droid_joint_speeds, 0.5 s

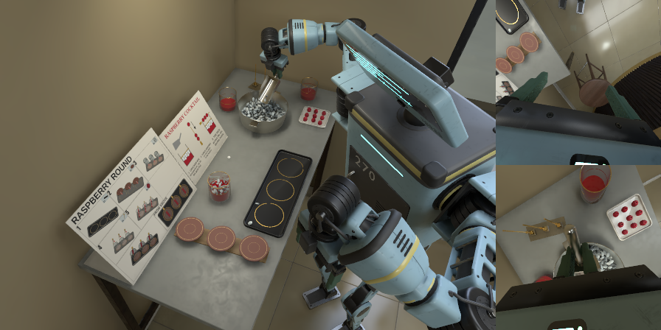R joints 89 131 -88 102 -100 94 125, 14 -727 1047, -33 -14 -93, -45 89 2, 15. L joints 115 35 -70 95 104 -115 65, 440 180 1248, 0 0 -100, 1 100 0, 110. Torso joints 500. Base. Camera 748 464 1970, -30 -61 -74, -90 44 1

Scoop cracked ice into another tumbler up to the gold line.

[-0.02, -0.11, -0.26, 0.02, -0.20, -0.11, 0.19, 1.00, 0.00, 0.00, 0.00, 0.00, 0.00, 0.00, 0.00, 0.00, 0.000, 0.000, 0.000, 0.000]
